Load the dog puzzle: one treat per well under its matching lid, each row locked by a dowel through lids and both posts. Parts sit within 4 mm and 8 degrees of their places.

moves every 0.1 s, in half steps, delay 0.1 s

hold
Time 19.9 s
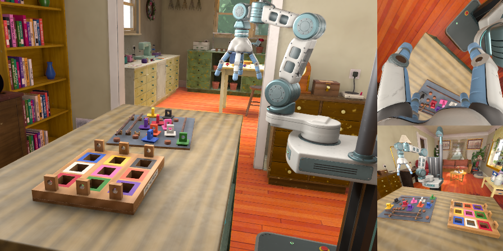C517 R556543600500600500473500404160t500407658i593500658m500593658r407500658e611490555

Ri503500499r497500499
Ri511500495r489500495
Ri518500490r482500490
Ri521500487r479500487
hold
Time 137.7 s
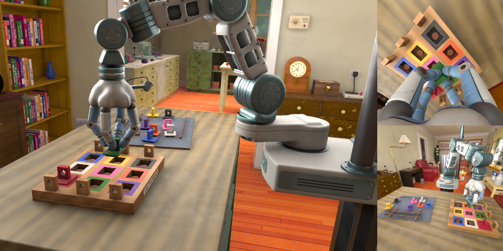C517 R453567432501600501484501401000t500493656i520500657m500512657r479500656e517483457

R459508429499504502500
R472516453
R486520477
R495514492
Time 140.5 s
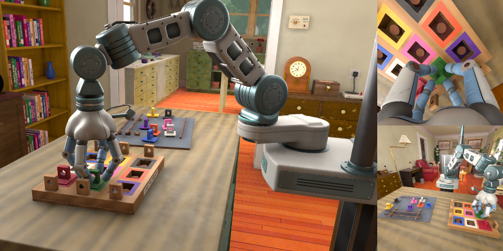C517 R446582421500600500482500402029t500475657i528500658m500524657r472500658e508492449

R500484500r504500500
R501468503t500496500i503500500m500506501r498500500
R502454515i503500500m500504500
R504452535
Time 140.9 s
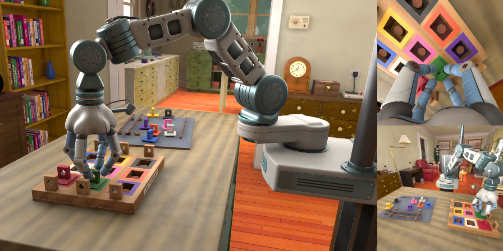C517 R447576422500600500483500402036t500473657i527500658m500528658r473500658e510490450

R508466565
R508482591500498500500
R509494606498496499500
R511498609499496497500e518478552
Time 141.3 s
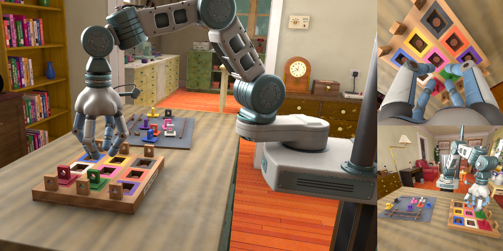C517 R448571440500600500484500401038t500471657i528500658m500528657r472500658e514484461

R512500608501496498500e517480550
R513500606
R511500609500498500500
R512500612500498500500
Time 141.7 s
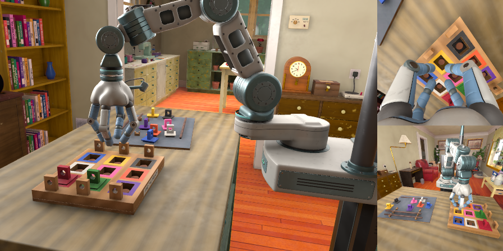C517 R451571463500600499486499401038t500471657i528500658m500528657r472500658e518480473

R512500608500496500500
R512500608501496498500
R511500609501496498500
R511500609
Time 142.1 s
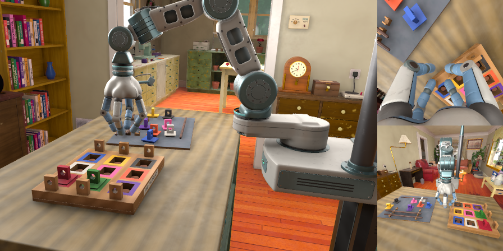C517 R453571483500600499489499401038t500471657i528500658m500528657r472500658e519479482

R512498608502498501500
R512498608502496501500
R511500609
R511500609500498500500
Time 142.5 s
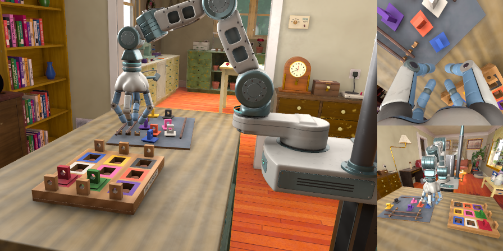C517 R456571510500600500491500400038t500471657i528500658m500528657r472500658e521479496

R511500609500498500500
R512500608500496500500
R510502608
R511504607502498501500
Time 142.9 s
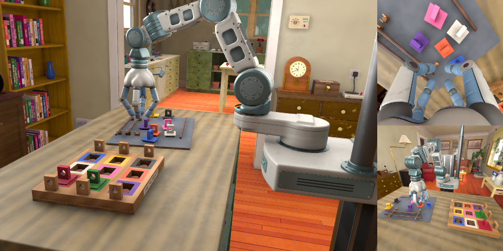C517 R458571530500600499493499400038t500471657i528500658m500528657r472500658e521480505

R510512597502496501500
R508522580
R504528551
R502528524
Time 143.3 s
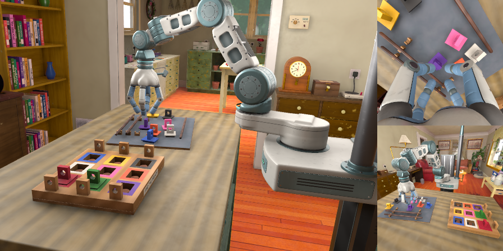C517 R460575550500600500495500400038t500471657i528500658m500528657r472500658e520484518

R500516507
R502506501
R501500498500500500500
hold
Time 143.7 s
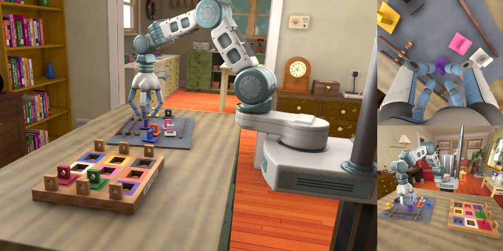C517 R461578551500600500495500400038t500471657i528500658m500528657r472500658e519485519

R498504499
R500518500500498500500
R500532500t500505500i494500500m500495500r506500500
R500538500
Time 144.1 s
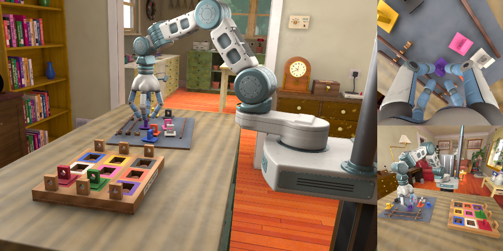C517 R460581551500600500496500400036t500472657i527500658m500528657r473500658e518486519

R501536498t500505500i494500500r506500500
R501522498t500505500i494500500m500495500r506500500
Rt500505500i494500500m500495500r506500500
Rt500505500i494500500m500495500r506500500
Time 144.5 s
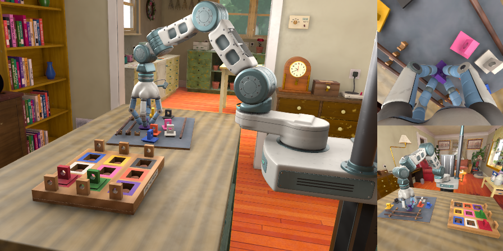C517 R460586551500600500496500400025t500478658i520500658m500522658r480500658e517487520

Rt500500499i494500500m500501500r506500500
Rt500500499i494500499m500501499r506500499
Ri494500499r506500499
Ri494500500r506500500
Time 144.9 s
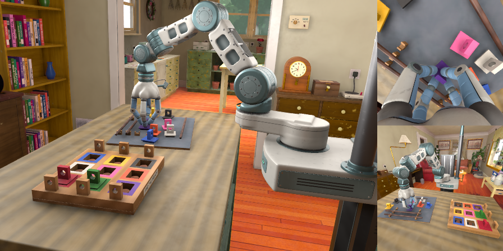C517 R461586551500600500496500400026t500478657i513500657m500523658r487500657e517487520

Ri495500500r505500500
Rt500502499i497500498m500497499r502500498
Rt500506497i491500494m500490496r509500494
Rt500511495i485500490m500484493r515500490
Rt500512495i483500490m500483492r517500490
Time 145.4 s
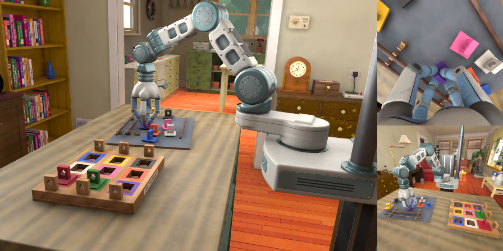C517 R461586551500600500496500400023t500479657i511500657m500521657r490500657e517487520

R500498500t500511495
R500484500
R499466497
R500444484500506500500
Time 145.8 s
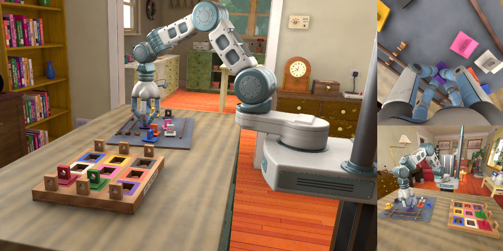C517 R461584551500600500496500400022t500480656i510500656m500521657r491500656e518486519

R502430466500512500500
R502432438500522500500
R504446416501530498500e519474437
R504468404499536497500e517478433
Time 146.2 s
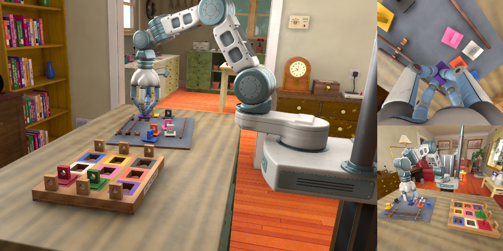C517 R461570541499600500484500401022t500480656i510500656m500521657r491500656e523480510

R504484400498538499500
R504494400500538500500
R504498400500536500500
R503500397498536499500
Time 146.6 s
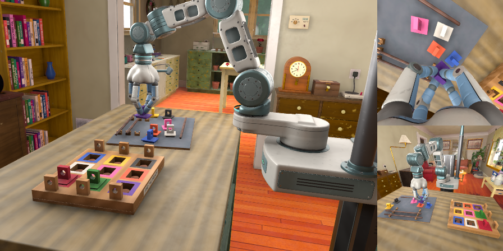C517 R462567520500600501458500409022t500480656i510500656m500521657r491500656e526477496

R502500399498538499500
R504500400498538499500
R504500400500538500500
R504500400500538500500
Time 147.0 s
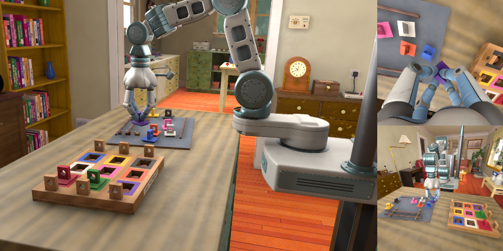C517 R462567498500600500435500424022t500480656i510500656m500521657r491500656e529475485

R504500400498536499500
R505500398498536499500
R504498400500538500500i485499491r515499491
R502498399500538500500
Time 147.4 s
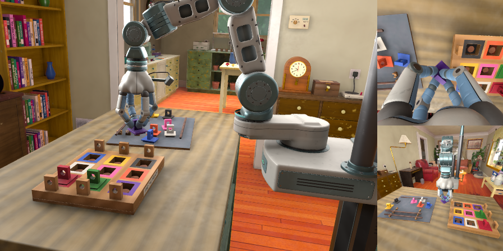C517 R463567476500600500416500445022t500480656i510500656m500521657r491500656e530475474

R502500399498538499500i485499491m500484492r515499491
R504500400498538499500i485499491r515499491
R504500400500538500500i485499491r515499491
R505500398499536502500i485499491r515499491
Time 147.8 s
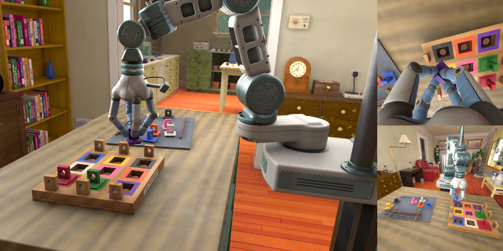C517 R464567455501600500404501471021t500480656i510500656m500521656r491500656e530475464

R504500400499536502500i485498491r515498491
R504500400500538500500i485498491r515498491
R503500402500538500500i485498491r515498491
R503504409497534501500i485498491r515498491
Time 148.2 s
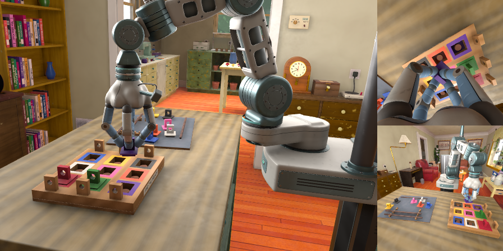C517 R465567433500600501400500498021t500480656i510500656m500521656r491500656e529477452

R503508420497530501500i485498491r515498491
R501516447500520500500i485498491r515498491
R501520471500510500500i485498491r515498491
R500514488i485498491r515498491
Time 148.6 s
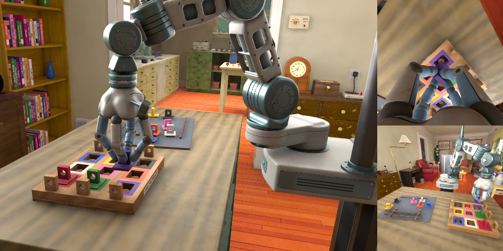C517 R465570418500600501401500516021t500480656i510500656m500521656r491500656e527480445

Ri485498491r515498491
Ri485498491r515498491
Ri485498491r515498491
R501502503i485498491r515498491
R501514503i485498491r515498491
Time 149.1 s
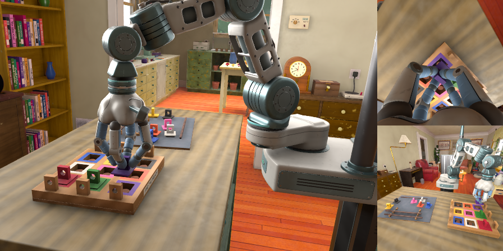C517 R465571418500600500401500517021t500480656i510500656m500521656r491500656e527480445

R500530500i485498491r515498491
R502540501i485498491r515498491
R502540501i485498491r515498491
R502534501i485497491r515497491
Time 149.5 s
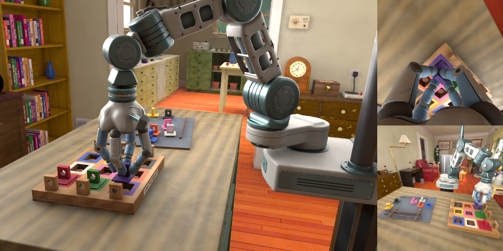C517 R465578418500600500401500517021t500480656i510500656m500521656r491500656e524481444

R502526501i485497491r515497491
R500514500i485497491r515497491
Ri485497491r515497491
Ri485497491r515497491
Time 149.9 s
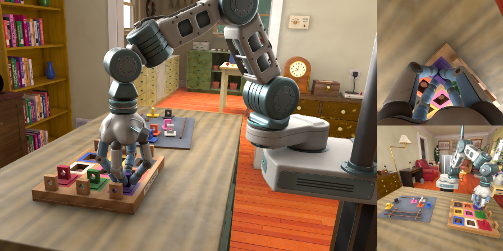C517 R466582418500600500401500517021t500480656i510500656m500521656r491500656e523482444

Ri485497491r515497491
R500500500500502500500i485497491r515497491
Ri485497491r515497491
R502500501t500508496i489498493m500488494r511498493
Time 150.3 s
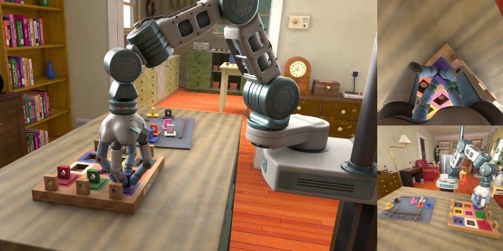C517 R466582418500600500402500518021t500480656i510500656m500521656r491500656e523482444

Rt500503499i496499498m500496498r504499498
R499498502t500499500i501500500m500501500r499500500
Rt500497500i503500500m500503500r497500500
Rt500495500i505500500m500505500r495500500
R500500500
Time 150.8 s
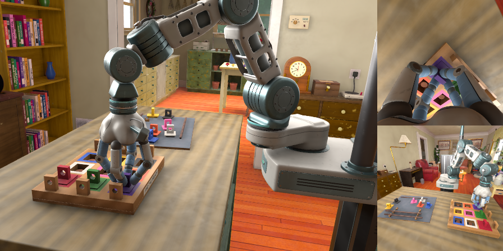C517 R465582418500600500402500518026t500477657i512500657m500523657r488500657e523482444

Rt500499500i504500500m500501500r496500500
Rt500502500i509500500m500498500r491500500
Rt500501501i509500501m500498501r491500501
R500498500m500499501
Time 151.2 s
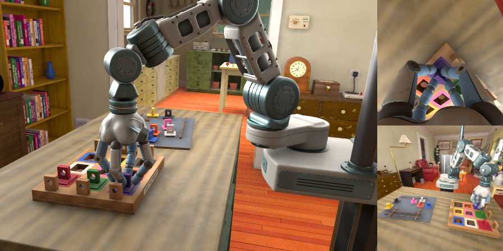C517 R465582418500600500402500518031t500475657i517500657m500525657r483500657e523482444

R500484500
R501468503i502500500r498500500
R501456514
R501454533
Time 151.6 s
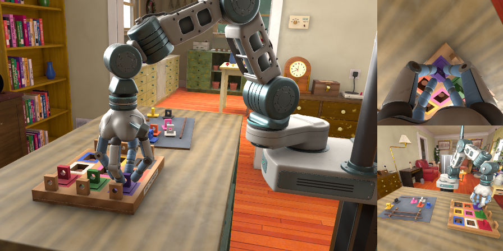C517 R466578418500600500402500518030t500476658i524500657m500524658r476500657e525481446

R502464562e522482529
R504480586
R505494601
R503500607
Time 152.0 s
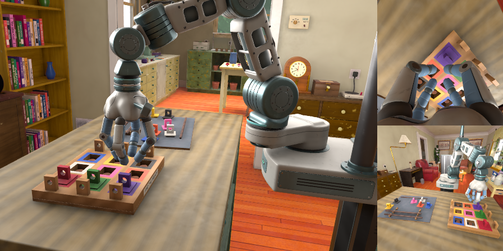C517 R466571433500600500402500518030t500476658i525500657m500524658r476500657e530477454

R503500607
R503498607
R505500608
R505500608
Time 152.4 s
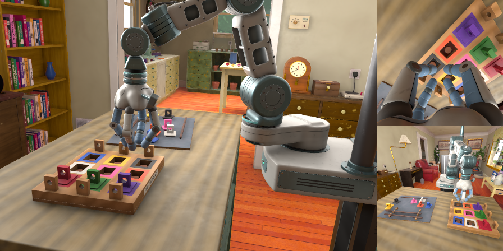C517 R467571456500600500402500518030t500476658i525500657m500524658r476500657e532475464

R503500607
R505500605
R505500605500502500500
R503500607
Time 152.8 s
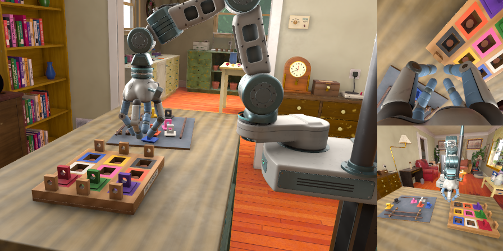C517 R468571478500600499402500518030t500476658i525500657m500524658r476500657e533474475

R503500607
R503500607
R505500608
R505500608
